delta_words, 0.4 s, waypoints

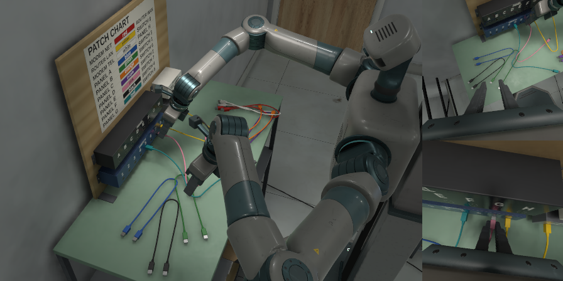R -163 983 1122, -38 91 14, 34 0 94, 14. L -29 792 693, -30 93 22, 58 0 81, 36. Base. Camera 1054, 1 67 74, 100 -2 0

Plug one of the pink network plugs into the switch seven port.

R left 4 away 2 tipaway 0 close 14 L left 1 B499500500
